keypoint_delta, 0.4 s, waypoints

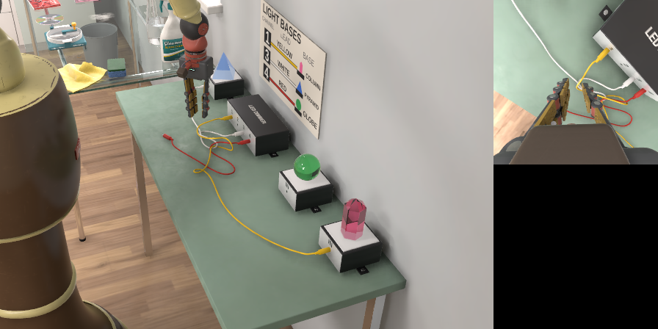R -139 948 1626, 1 100 1, 92 -1 -40, 28. Base. Camera 1026, 1 58 82, 100 -1 0

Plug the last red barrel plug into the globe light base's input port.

R458502484496499475503499525 B500500500
